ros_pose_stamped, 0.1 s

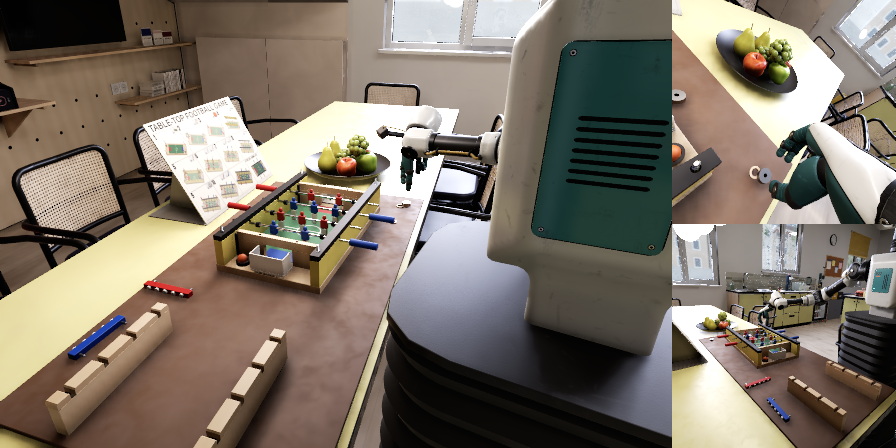R 398 -674 834, 0 0 -100, 43 -90 0, 33, tips 15 23 125, 24 71 125, 6 71 125, -10 40 66, -22 39 59. Base. Camera 30 463 1286, 42 -79 -45, -88 -47 0
pose: {position: {x: 0.3981, y: -0.6736, z: 0.8337}, orientation: {x: -0.975, y: -0.220, z: -0.003, w: 0.001}}
gripper: {position: 0.0331}
thumb: {thumb_x: 0.0148, thumb_y: 0.0229, thumb_z: 0.1246}
index: {index_x: 0.0242, index_y: 0.0710, index_z: 0.1254}
middle: {middle_x: 0.0062, middle_y: 0.0710, middle_z: 0.1251}
ring: {ring_x: -0.0099, ring_y: 0.0401, ring_z: 0.0660}
little: {little_x: -0.0216, little_y: 0.0395, little_z: 0.0590}
base: {forward: 0.0000, left: 0.0000, turn_left: 0.000}

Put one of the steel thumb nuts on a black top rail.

pose: {position: {x: 0.3971, y: -0.6753, z: 0.8099}, orientation: {x: -0.975, y: -0.220, z: -0.002, w: -0.002}}
gripper: {position: 0.0326}
thumb: {thumb_x: 0.0149, thumb_y: 0.0227, thumb_z: 0.1246}
middle: {middle_x: 0.0061, middle_y: 0.0710, middle_z: 0.1251}
ring: {ring_x: -0.0099, ring_y: 0.0399, ring_z: 0.0656}
little: {little_x: -0.0217, little_y: 0.0396, little_z: 0.0591}
base: {forward: 0.0000, left: -0.0001, turn_left: 0.000}
